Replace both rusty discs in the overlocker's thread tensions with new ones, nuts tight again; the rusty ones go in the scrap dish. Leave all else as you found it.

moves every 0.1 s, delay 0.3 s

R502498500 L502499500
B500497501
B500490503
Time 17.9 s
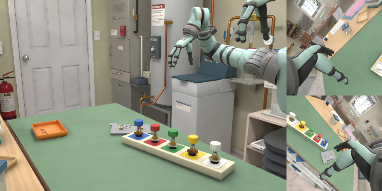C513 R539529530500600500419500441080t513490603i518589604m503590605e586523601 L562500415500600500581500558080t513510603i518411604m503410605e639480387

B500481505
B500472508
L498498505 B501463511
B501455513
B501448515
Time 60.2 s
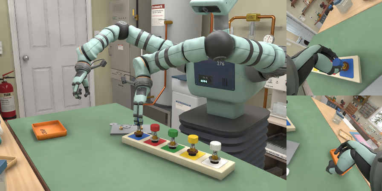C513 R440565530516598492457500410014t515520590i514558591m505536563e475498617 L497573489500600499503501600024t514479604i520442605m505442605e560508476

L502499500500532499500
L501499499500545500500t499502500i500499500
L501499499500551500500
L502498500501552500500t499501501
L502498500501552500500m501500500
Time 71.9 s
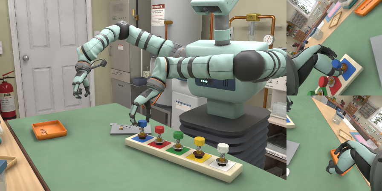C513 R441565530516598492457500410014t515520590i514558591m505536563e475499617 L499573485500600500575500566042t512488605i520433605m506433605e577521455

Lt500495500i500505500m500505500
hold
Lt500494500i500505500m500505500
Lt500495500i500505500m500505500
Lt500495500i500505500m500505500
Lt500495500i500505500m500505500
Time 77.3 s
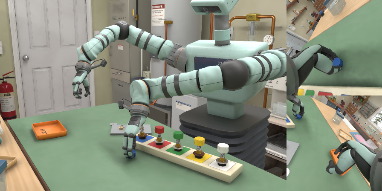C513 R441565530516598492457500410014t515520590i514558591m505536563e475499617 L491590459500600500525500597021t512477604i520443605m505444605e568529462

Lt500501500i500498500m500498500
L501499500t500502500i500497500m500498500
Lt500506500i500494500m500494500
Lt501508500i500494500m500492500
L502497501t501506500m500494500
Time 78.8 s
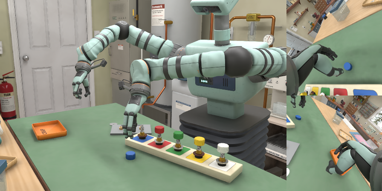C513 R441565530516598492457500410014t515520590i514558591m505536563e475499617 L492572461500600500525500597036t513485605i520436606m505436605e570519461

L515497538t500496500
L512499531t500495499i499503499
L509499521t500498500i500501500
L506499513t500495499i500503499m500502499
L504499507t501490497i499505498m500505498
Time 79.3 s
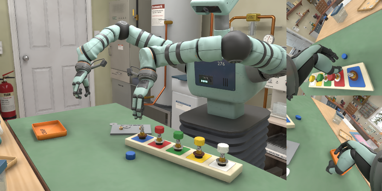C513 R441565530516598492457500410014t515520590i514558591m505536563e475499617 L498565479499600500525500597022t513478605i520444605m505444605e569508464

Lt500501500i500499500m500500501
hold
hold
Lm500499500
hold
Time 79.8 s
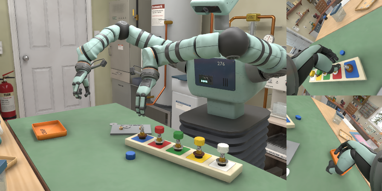C513 R441565530516598492457500410014t515520590i514558591m505536563e475499617 L500565484500600500525500597013t513472603i520447604m505446605e568506467

hold
L501503501
L501508501
L502515500e497516498
L502520500
L501520500
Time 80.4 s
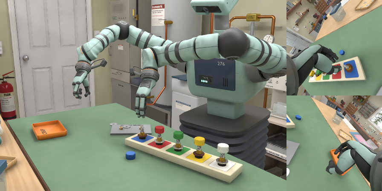C513 R441565530516598492457500410014t515520590i514558591m505536563e475499617 L500566484500600500525500597020t513477604i520445605m505444605e568506467

L501517500t500498500i500502500m500503500
L502511500t500495500i500504500m500505500
L502507500i500504500
L502503500i500504500m500505500
L502501500t500496500i500504500m500505500
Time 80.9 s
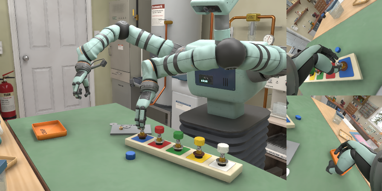C513 R441565530516598492457500410014t515520590i514558591m505536563e475498617 L500577484500600500525500597018t513476604i520445605m505446605e566514466

Li500505500m500505500
Lt500496500i500505500m500505500
Lt500499499i500501499m500501499
Lt501494498i499501499m500502498
L501498500t501490496i499503498m500503497
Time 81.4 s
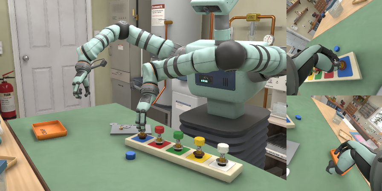C513 R441565530516598492457500410014t515520590i514558591m505536563e475498617 L500578484500600500525500597007t513472605i520451606m505453606e566515466

L501493500t501489497m500504498
R503498500 L501486500i499505499
R506498497 L501478500
R511498493 L502472500
R518499487500501500500 L503471498t501491497i499505498
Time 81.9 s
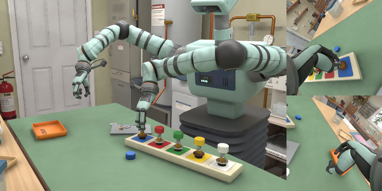C513 R441565530516598492457500410014t515520590i514558591m505536563e475498617 L500577484500600500525500597005t513470604i520451605m505453605e566515466

R526499481 L506473495
R533499475500502500500 L513481487
R539499471 L522490477e520498480
R541499470500502500500e507482469 L530496468e528503471
R541500470500502500500e507486468 L534498462e535504470
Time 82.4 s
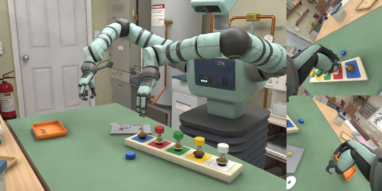C513 R449565523516598492456500410014t515520590i514558591m505537563e476495613 L501563483500600500525500597005t513469604i520451605m505453605e569506466

R541500470499502500500e505491469 L535499461e538504471
R541501471500502500500e499504474 L535499463e540506475
R538500473e490519481 L532498466
R534500476e483533486 L529499469
R526499481499502499500e481541491 L526499471
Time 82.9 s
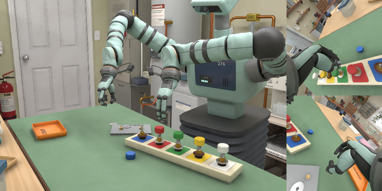C513 R471566507515599492453500412014t515520590i514558591m505537563e480487597 L518562464499600500525500597005t513469604i520451605m505453605e586506451

R513498491e487531496 L525499472
R504498498 L521498478
L511498490
R502498501499500500500 L503499499
hold
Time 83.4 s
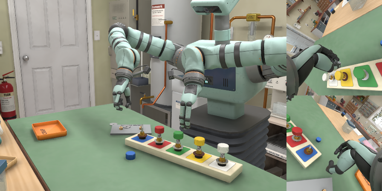C513 R484566497516598492451501413014t515520590i514558591m505537563e473501591 L533562447500600500525500597005t513469604i520451605m505453605e607509442

hold
hold
hold
R500499501
hold
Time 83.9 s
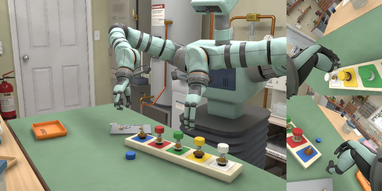C513 R484566497516598491451500413014t515520590i514558591m505537563e473502591 L534562445500600500525500597005t513469604i520451605m505453605e610509442

hold
hold
R501495501
R500490502e503492501
R499484504e505487503
R499480504e505487504
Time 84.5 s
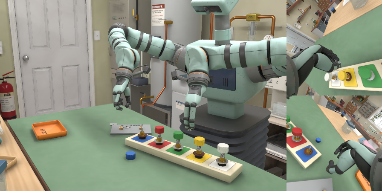C513 R484566497516598491451500413014t515520590i514558591m505537563e473502591 L534562445500600500525500597005t513469604i520451605m505453605e610509442

R499482504e505488503
R500488503e504492500
R500493501
hold
R501498501
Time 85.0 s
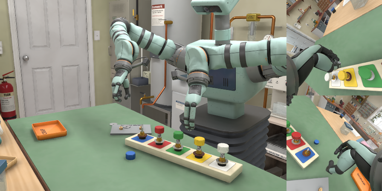C513 R483559498516598491451500413014t515520590i514558591m505537563e475495594 L534562445500600500525500597005t513469604i520451605m505453605e610509442

hold
hold
R500498502
R496496504500502501500
R491492507500504501500e502495506
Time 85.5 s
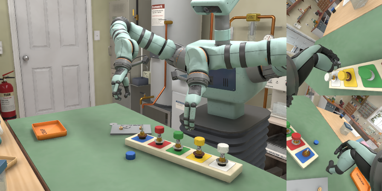C513 R483558498516598491451500413014t515520590i514558591m505537563e475495594 L534562445500600500525500597005t513469604i520451605m505453605e610509442

R486489511499505501500e503493510
R482486515498507501500e504491515
R479483520498509500500e505491519
R477481524498510499500e506491523
R474479527497512498500e507493527
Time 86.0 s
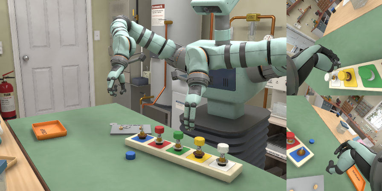C513 R478555502514598489445498416014t515520590i514558591m505537563e476493597 L534562445500600500525500597005t513469604i520451605m505453605e610509442

R474478529495513497500e508495530
R476480531493514495500e508499533
R479482533492515492500e507504535
R482485532491514490500e505511535
R487490529489512488500e503517533
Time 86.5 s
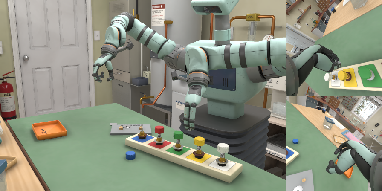C513 R464544516515597478428495430014t515520590i514558591m505537563e480489613 L534563445500600500525500597005t513469604i520451605m505453605e610509442

R492495523488511485500e500523529
R497500516489509483500e497528523
R503505508489505483500e493533516
R508509498490502483500e489536508
R514512488492499484500e485536498
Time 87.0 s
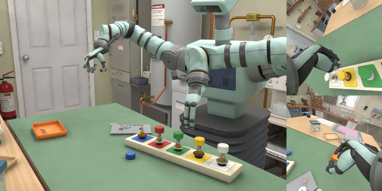C513 R456539530529584455414503450014t515520590i514558591m505537563e481498633 L534562446500600500525500597005t513469604i520451605m505453605e610509442

R520513481494495487500e482536487
R522515475497493492500e479538478
R524516468501491496500e478532469
R527515463503489501500e478523461
R530513461505488505500e480514455
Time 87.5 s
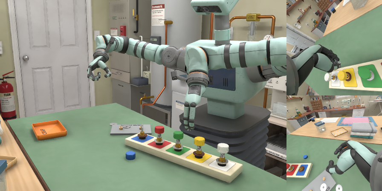C513 R461544525550566444417519448014t515520590i514558591m505537563e475517635 L534562446500600500525500597005t513469604i520451605m505453605e610509442

R534511461506487508500e483508450
R536509463506487510500e486502449
R536506466506487513500e490494449
R534504470507488515500e494487451
R531502474506489516500e499480453
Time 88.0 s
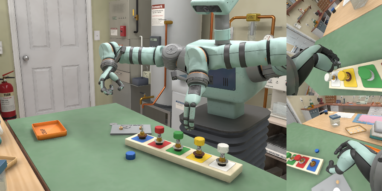C513 R479554504558572462430520432014t515520590i514558591m505537563e464528613 L534562445500600500525500597005t513469604i520451605m505453605e610509442

R527502479505490516500e502479459
R522500483505492517500e504479464
R518499486504493516500e507479466 Li499506498m500503499
R514498489503494514500e508480472
R510498492502495513500e508483478
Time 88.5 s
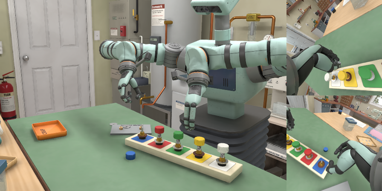C513 R494557490540590483441511420014t515520590i514558591m505537563e462520588 L534562445500600500525500597005t513469604i520451605m505453605e610509442

R508497494502496511500e507485483
R505497497501498508500e505489489 L501498501
R504498499501499504500
R502498500500499502500
hold
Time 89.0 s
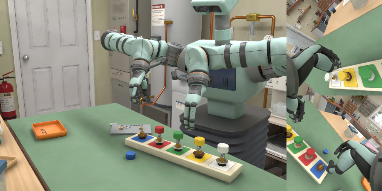C513 R500557484518598490448501415014t515520590i514558591m505537563e466509574 L534562445500600500525500597005t513469604i521451605m506453605e610509442

hold
R501499501
R501503501
R501508501
R500515501
R500519501
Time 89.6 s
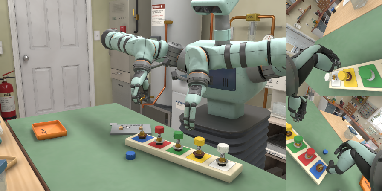C513 R500557484515598491449500414014t515520590i514558591m505537563e467508572 L534562445500600500525500597005t513469604i521451605m506453605e610509442

R501516501
R501510501
R501505501
hold
R500499501 Lt502492497
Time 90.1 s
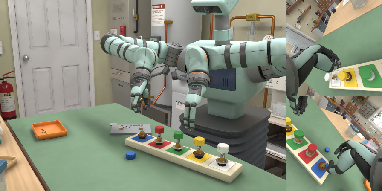C513 R500566484515598491449500414014t515520590i514558591m505537563e466513572 L534562445500600500525500597005t513469604i521451605m506453605e610509442

hold
hold
hold
hold
R501504500 Lt501493498
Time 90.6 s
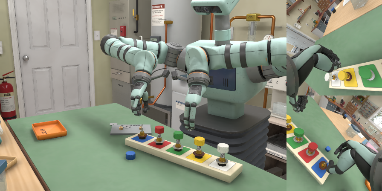C513 R500567484515598491449500414014t515520590i514558591m505537563e466514571 L534562445500600500525500597005t513469604i521451605m506453605e610509442

R500512500 Lt501495499i498505498m500502499
R500520500
R500526500
R501526501
R501523502t500503500i500498500
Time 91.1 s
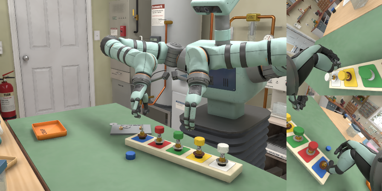C513 R500570484515598491449500414014t515520590i514558591m505537563e465515571 L534562445500600500525500597005t513470604i520451605m506453605e610509442

R501516501t500505500i500495500
R501509501
R501505501i501495500
Rt500502500i501495500
Ri501495500
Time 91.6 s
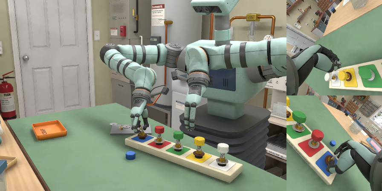C513 R499583484515598491449500414011t515522590i514557591m505537563e465524570 L534562445500600500525500597006t513471604i520452605m506453605e610509442

Rt499497500i500495500
Ri500495500
Rt500501499i500499499m500500499
Rt501505499i501498498m500500498 Lt501493498i500503499
R501495501m500500497
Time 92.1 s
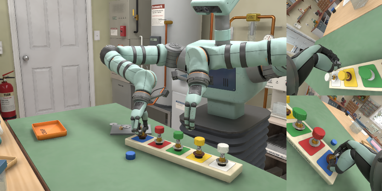C513 R500585484515598491449500414005t515525590i515550592m505537563e465525570 L534562445500600500525500597006t513471604i520452605m506453605e610509442

R501489501t500503499i500498499
R501482501t500503499i500497499m500500497
R501475501i500496499m500500497
R501471501t500503499e502479501
R500470501t500504499i501495498m500500497
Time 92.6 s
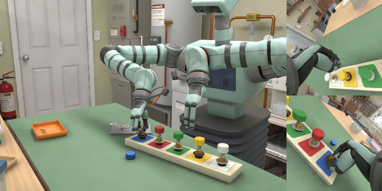C513 R500583484515598491449500414004t515526590i516549591m505537560e465524570 L534562445500600500525500597005t513470604i520451605m506453605e610509442

R492475497
R481484492m500500497
R469490486
R459496482t500505498m500501498
R456504481i501495497
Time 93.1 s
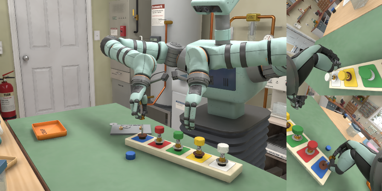C513 R499570484515598490449500414004t515526590i515548592m505537556e465515571 L534562445500600500525500597005t513470604i520451605m506453605e610509442

R459513482t500506498i501494497m500501499
R470526487
R484539494
R494542498i501493496
R499537500
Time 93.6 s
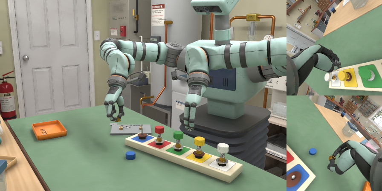C513 R477570474516598491449501414004t514526590i515548592m505538553e465519570 L534562445500600500525500597005t513470604i520451605m506453605e610509442

R501528501
R502518502
R502511502
R501507501
R501504501t500503499i500497499
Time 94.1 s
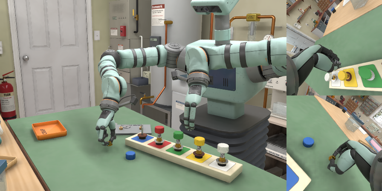C513 R472590471516598491449500414004t514526590i515548592m505538553e466531568 L534562445500600500525500597005t513470604i520451605m506453605e610509442

R501502501t500499500i500501500
hold
Rt500498500i500502500
Rt500497500i500502500
Rt500496500i500504500
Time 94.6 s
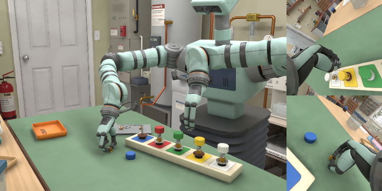C513 R473595472515598491449500414005t514526591i515549592m505538553e466534568 L534562445500600500525500597005t513470604i520451605m506453605e610509442

Rt500494500i499508499m500499504
Rt500497500i499507500m500500505 Lt500493498
R501493501t500499500i499505500m500500505
R501487501t500501500m500500505
R501478501m500499504e500485497
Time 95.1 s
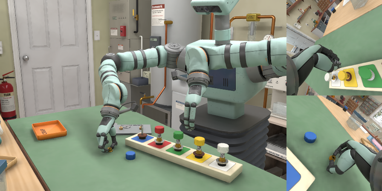C513 R472595472515598491449500414011t514522590i515552592m505538553e466534568 L534562445500600500525500597005t513470604i520451605m506453605e610509442

R501468500t500501500m500499503e499480500
R502460501m500500502
R504457502t500499500i500502500
R513460506t499493501i499507500 Li499504499
R523466511
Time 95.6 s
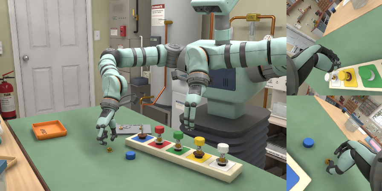C513 R473586472515598490449500414015t514520590i514558592m505536561e465528568 L534562445500600500525500597005t513470604i520451605m506453605e610509442

R534478517t499494500 Lt501492497
R542490520 Li499505498
R542497519
R537499517 Lm499503499
R527499513501500499500
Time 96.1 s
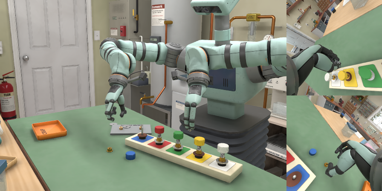C513 R482568476515598490448499414024t513514591i513565592m505537562e465517572 L534562445500600500525500597005t513470604i520451605m506453605e610509442

R517499508
R509499505 Lt500495498i499504498m500502499
R505499503 Li499504499
hold
hold
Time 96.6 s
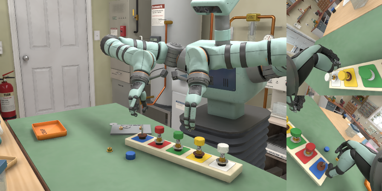C513 R499567484515598491448500414026t513513591i513565592m505537562e465514572 L534562445500600500525500597005t513469604i521451605m505453605e610509442

hold
hold
hold
R500503500
R500508500
R500516500
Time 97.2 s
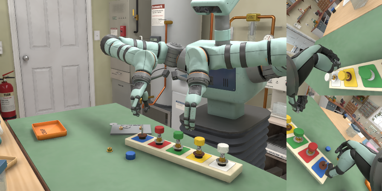C513 R500567484516598491448500414026t513513591i513565592m505537562e466514571 L534562445500600500525500597005t512470604i521451605m505453605e610509442

R501522501e499512497
R501524501
R501524501
R501521501
R501516501t501503500i501497500 Lt502494499
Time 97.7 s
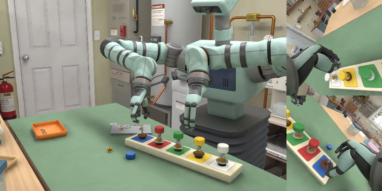C513 R500575484516598491449501414026t513513591i513565592m505537562e465518570 L534562445500600500525500597005t512470604i521451605m505453605e610509442

R501511501t501505500i501495500
R501507501i501495500
R500504501i500495500
Ri500495500
Rt500501500i500495500
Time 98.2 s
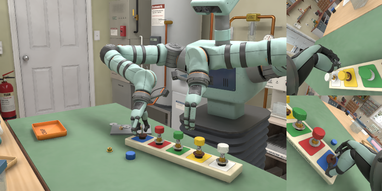C513 R500585484516598491449501414022t513515591i514563592m505537562e465525569 L534562445500600500525500597005t513470604i521451605m505453605e610509442

Rt499498499i500499499
Rt500501499i501498498m500500498
Rt500502499m500500497
R501499501t500504500i500496499
Rm500500497
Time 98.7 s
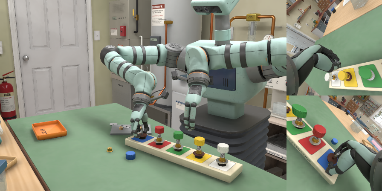C513 R499587484516598491448500414018t514517591i514557592m505537562e465526569 L534562445500600500525500597005t513470604i521451605m505453605e610509442

Ri500495499m500500497
hold
Rt500502499m500500497
hold
hold
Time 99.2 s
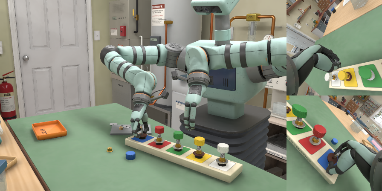C513 R500587484516598491448500414016t514518591i514558591m505537558e465526569 L534562445500600500525500597005t513470604i521451605m505453605e610509442

R501493500
R501485500
R501477501
R501471501
R501468500t500503498m500501498
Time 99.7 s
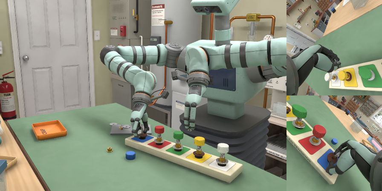C513 R500586484516598491448501414016t514519591i514557591m505537555e465525569 L534562445500600500525500597005t513470604i521451605m505453605e610509442

R499469501
R491475505
R481483509500499500500
R468491514500498500500
R457496518500497500500 Lt500494498
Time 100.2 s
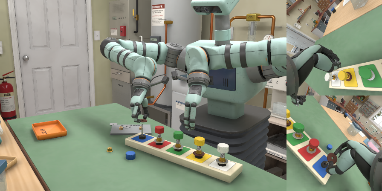C513 R499571484516598491448500414016t514519591i514557592m505538554e465516571 L534562445500600500525500597005t513470604i521451605m505453605e610509442

R452498520500497500500
R450499520500497501500e498499531
R450499521500497501500e499501529
R450499521500497500500e500502525
R449499520500497500500e500505518
